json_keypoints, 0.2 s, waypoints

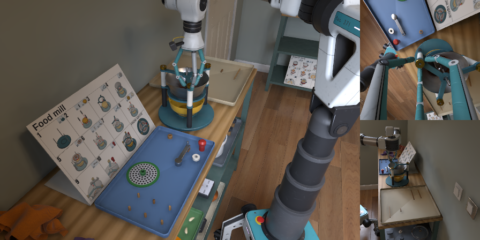R 421 -234 215, 0 0 -100, 5 -100 0, 34, tips 0 -24 200, 20 11 200, -20 12 200. Base. Camera 574 624 717, -11 -79 -61, -99 13 1
{"arm": {"points": [421.4, -234.2, 335.1, 420.0, -207.2, 215.1, 422.6, -261.1, 215.1], "thumb": [0.0, -23.6, 199.8], "index": [19.9, 11.5, 199.6], "middle": [-20.3, 11.8, 199.9]}, "base": [0.0, 0.0, 0.000]}

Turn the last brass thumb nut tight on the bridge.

{"arm": {"points": [421.1, -234.4, 335.1, 401.9, -215.2, 215.1, 439.7, -253.4, 215.0], "thumb": [0.0, -22.9, 199.3], "index": [19.6, 11.2, 199.6], "middle": [-20.2, 11.8, 200.0]}, "base": [-0.1, 0.0, 0.000]}
